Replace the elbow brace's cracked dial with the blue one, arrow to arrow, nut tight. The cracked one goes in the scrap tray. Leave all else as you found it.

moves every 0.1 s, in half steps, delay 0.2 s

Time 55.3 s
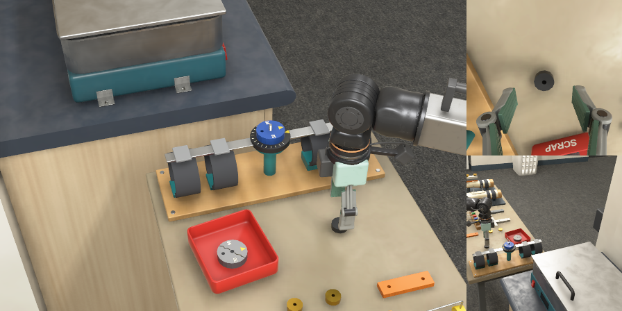C543 R541731465500600500509500400065e565675458

R500544500
R500534500
R500522500
hold
hold
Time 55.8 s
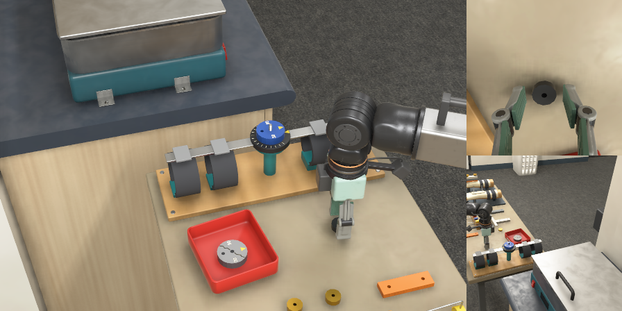C543 R541739465500600500509500400046e565682458

hold
hold
R500500500500500500475
hold
hold
hold
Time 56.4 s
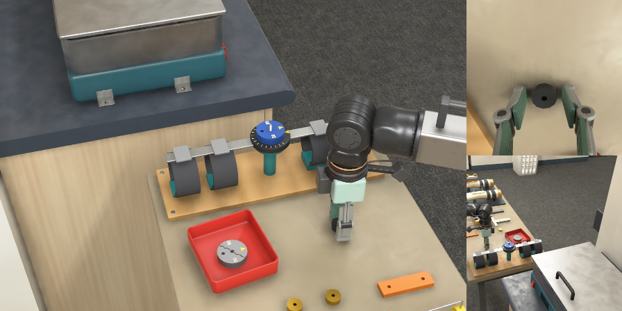C543 R541739465500600500509500400029e565682458

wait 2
R500490500
R500472500500498500500
R497446505500480500500
R490422513500450500500
R479408524500416500500
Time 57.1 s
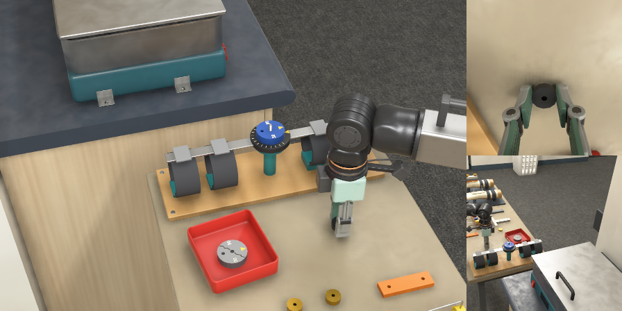C543 R541738465500600500510500400029e565681458

R469404535500388500500
R461410544500372500500
R454416551500364500500
R449424558500362500500
R445430563500362500500
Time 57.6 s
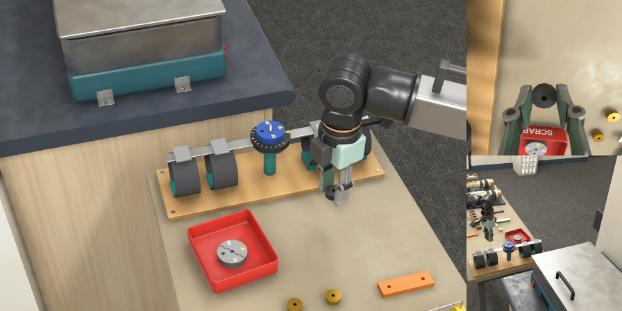C543 R537721470500600500561500421029e560666462

R442436566500362500500
R440442570500360500500
R437448572500360500500
R435458576500360500500
R434472575500374500500
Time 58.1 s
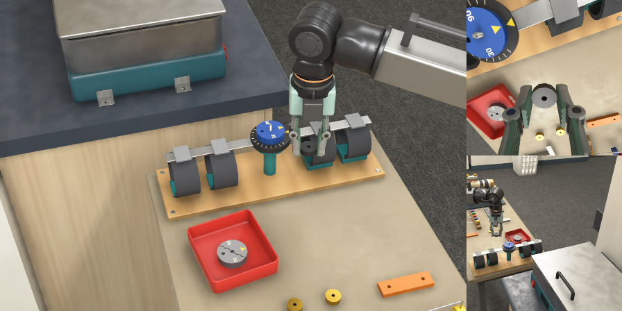C543 R524705484500600500599500515029e546651477

R437490572501400502500
R449508558501432502500
R469526535
R487530515500484500500
R497522505
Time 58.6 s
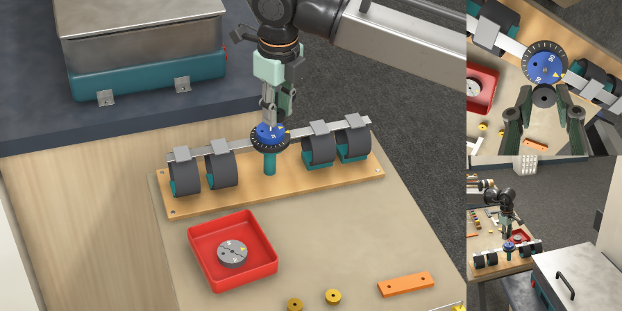C543 R513702497500600500565500576029e535649487

hold
R500504500
hold
hold
hold
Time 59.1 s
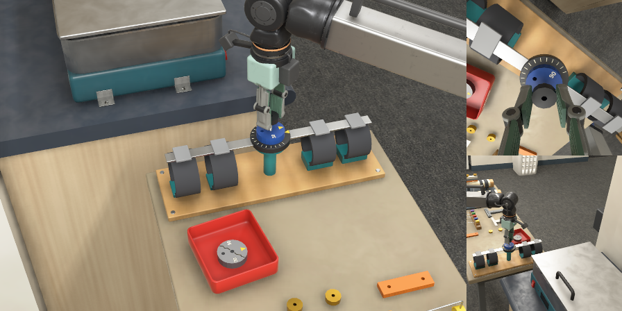C543 R511705499500600500560500580029e533652489

R500502500
R500504500
R500508500
R500510500
R500512500
R500514500
R500514500
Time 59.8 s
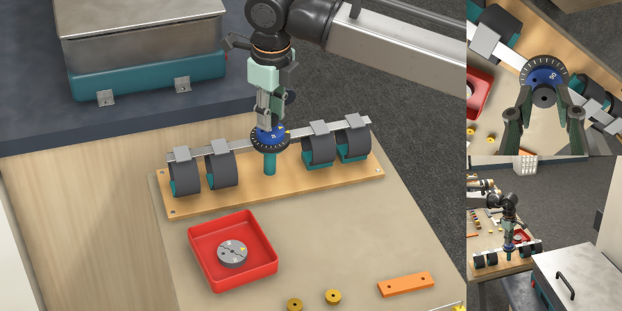C543 R511707499500600500560500580029e533654489

R500512500
R500508500
hold
R500504500
hold
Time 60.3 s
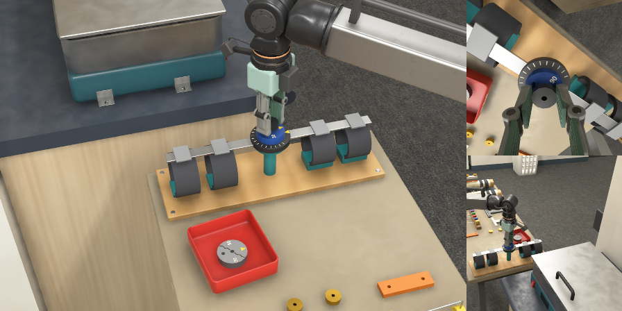C543 R511709499500600500560500580029e534655489

hold
R500504500500514500500
R500504500500534500500
R500504500500576500500
R500504500500614500500
R500504500500642500500
R500504500500656500500
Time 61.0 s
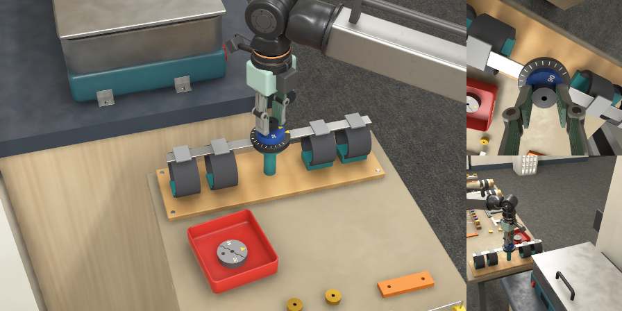C543 R511709499500600500583500556029e534655489

R500504500500660500500
R500504500500662500500
R500504500500662500500
R500504500500662500500
R500504500499662498500
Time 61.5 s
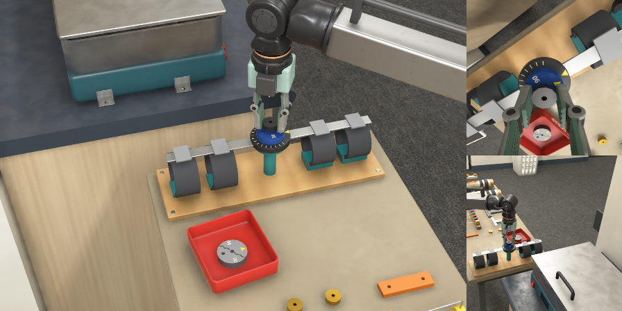C543 R511709499500600500593500463029e534655489

R500504500499662498500
R500504500499662498500
R500504500499660498500
R500504500500660500500
R500504500500662500500
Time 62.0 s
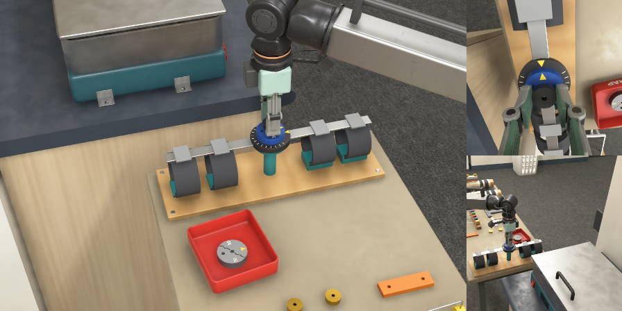C543 R511709499500600500507500400029e534655489

R500504500500662500500
R500502500499662498500
R500502500500662500500
R500502500500662500500
R500502500500660500500
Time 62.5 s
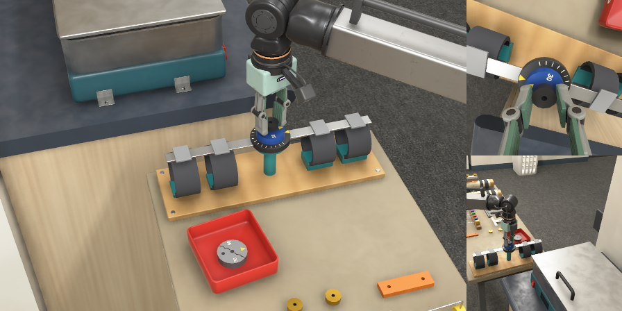C543 R511709499500600500408500460029e534655489

R500502500500660500500
R500502500500660500500
R500502500500660500500
R500502500500660500500
R500502500500658500500
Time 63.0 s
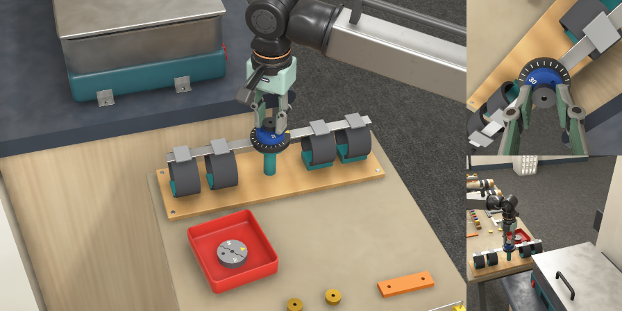C543 R511709499500600500417500556029e534655489

R500502500500650500500
R500502500500632500500
R500502500500592500500
hold
R500502500500520500500
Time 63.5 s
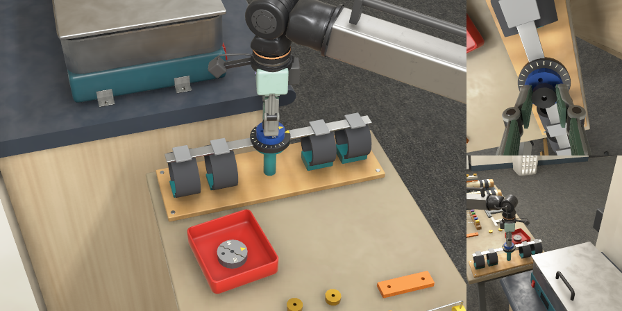C543 R511709499500600500511500599029e534655489

hold
hold
hold
R500502500500484500510
R500502500500464500500
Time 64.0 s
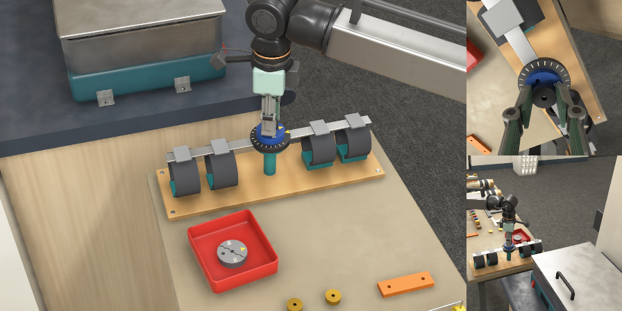C543 R511709499500600500520500598029e534655489

R500502500500424500500
R500502500500386500500
R500500500500358500500
R500500500500346500500
R500500500500342500500
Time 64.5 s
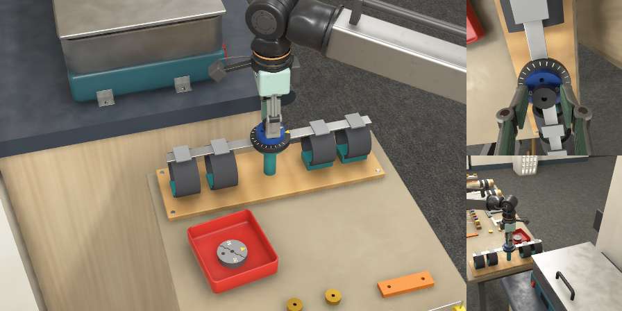C543 R511709499500600500476500597039e534656489

R500500500500340500500
R500500500500340500500
R500500500500340500500
R500500500500340500500
R500500500500340500500
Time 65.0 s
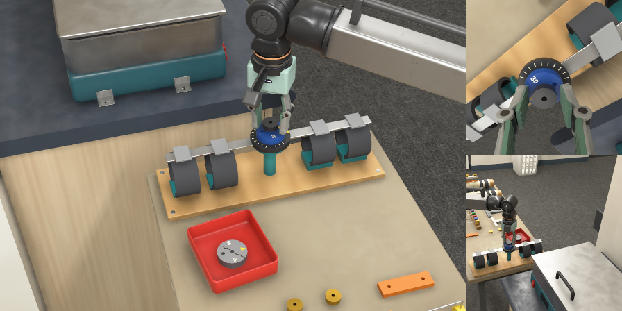C543 R511709499500600500403500523039e534656489

R500500500500340500500
R500500500500340500500
R500500500500340500500
R500500500500340500500
R500500500500340500500
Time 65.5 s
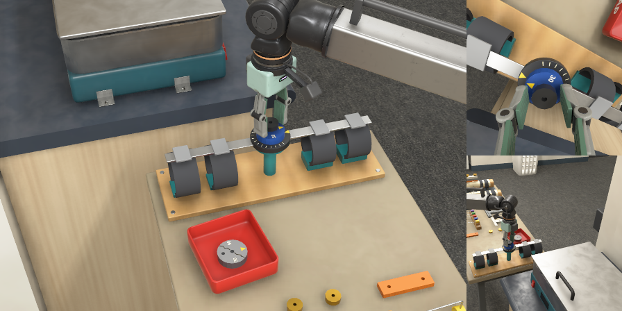C543 R511709499500600500446500416039e534656489

R500500500500340500500
R500500500500340500500
R500500500500340500500
R500500500500340500500
R500500500500340500500
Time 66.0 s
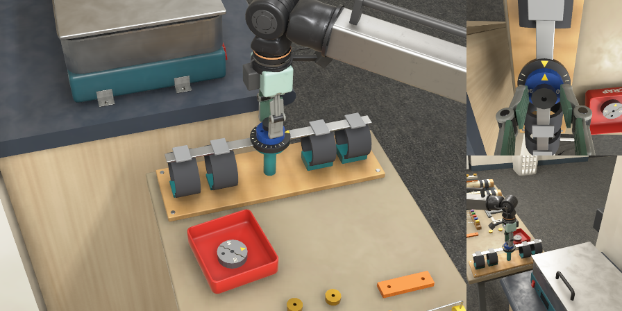C543 R511709499500600500552500415039e534656489

R500500500500340500500
R500500500500340500500
R500500500500340500500
R500500500500342500500
R500498500500350500500
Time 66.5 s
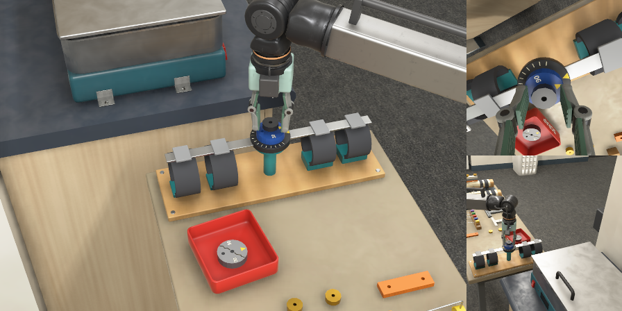C543 R511709499500600500600500498039e534656489

R500498500500368500500
R500500500500408500500
hold
hold
hold
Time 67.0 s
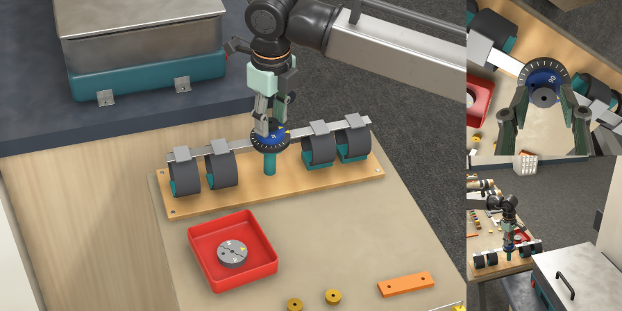C543 R511709499500600500562500579039e534655489

hold
hold
R500500500500514500481
R500500500500534500500
R500500500500576500500
R500500500500614500500
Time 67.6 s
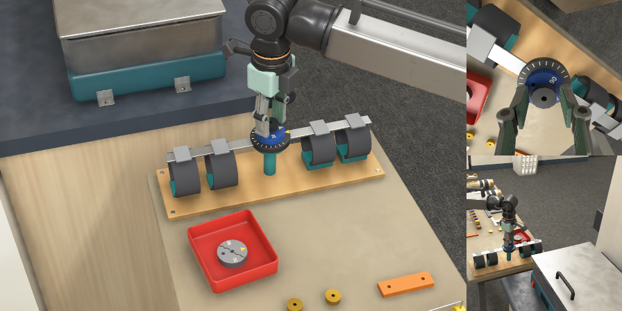C543 R511709499500600500565500576029e534656489

R500500500500642500500
R500500500500654500500
R500500500500658500500
R500500500500660500500
R500500500500660500500
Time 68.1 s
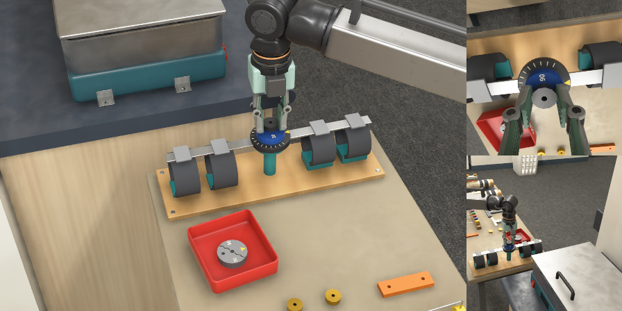C543 R511709499500600500600500495028e534656489

R500500500500660500500
R500500500500660500500
R500500500502660499500
R500500500502660499500
R500500500500660500500
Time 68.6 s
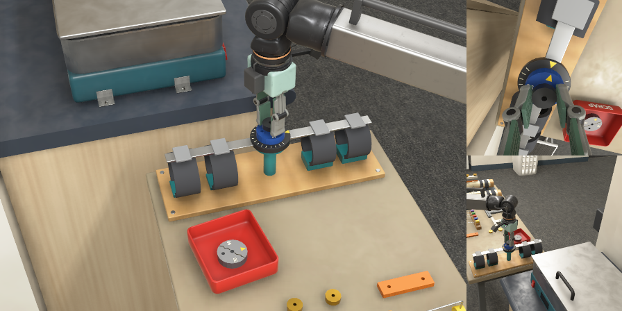C543 R511709499500600500549500413028e534656489

R500500500500660500500
R500500500500660500500
R500500500500660500500
R500500500500660500500
R500500500500660500500
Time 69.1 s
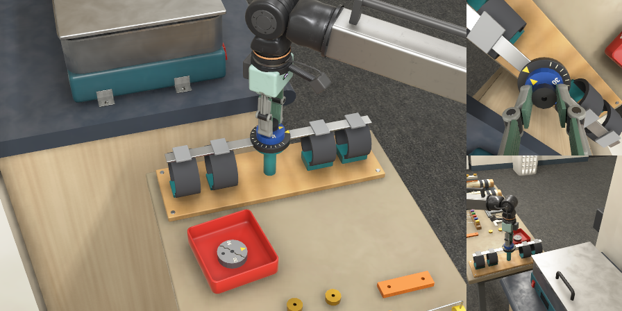C543 R511709499500600500443500418028e534656489

R500500500500660500500
R500500500500660500500
R500500500499660498500
R500500500499660498500
R500500500500660500500
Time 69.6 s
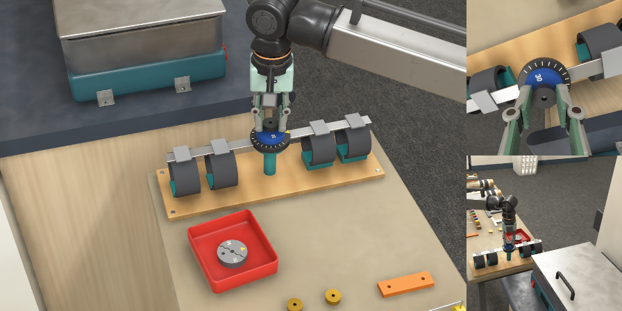C543 R511709499500600500401500515028e534656489

R500500500500662500500
R500500500500660500500
R500500500499650498500
R500500500499632498500
R500500500500590500500
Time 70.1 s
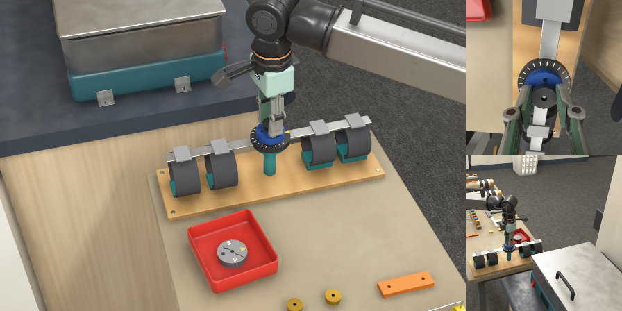C543 R511710499500600500470500595028e534656489

R500500500500550500500
hold
hold
hold
hold
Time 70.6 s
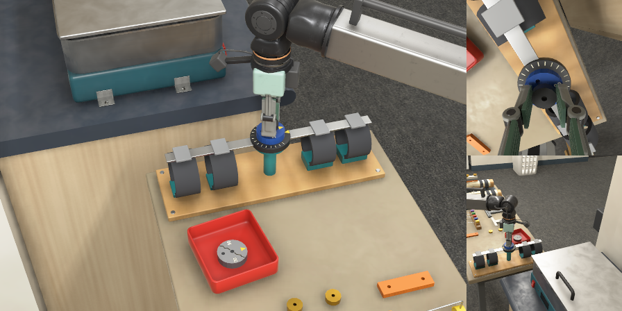C543 R511710499500600500519500598028e534656489

R500500500500486500510
R500500500500466500500
R500500500500424500500
R500498500500386500500
R500500500500358500500
R500500500500346500500
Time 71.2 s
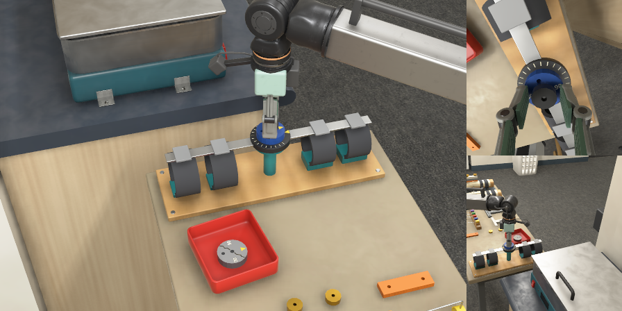C543 R511710499500600500503500600039e534656489

R500500500500342500500
R500500500500340500500
R500500500500340500500
R500500500500340500500
R500500500499340498500
